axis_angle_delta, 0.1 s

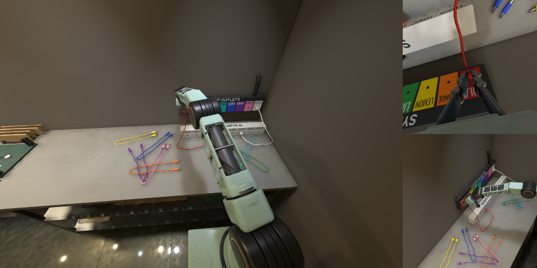R 857 186 184, 61 -1 -79, 1 100 0, 14. Base. Head -4 44. Camera 2 129 756, 72 -5 -69, -7 -100 0

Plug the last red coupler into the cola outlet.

position: -0.1 0.0 0.0; rotation: -0.11 0.98 -0.18 0.2; gripper: 0.0
head: 0.2 0.1
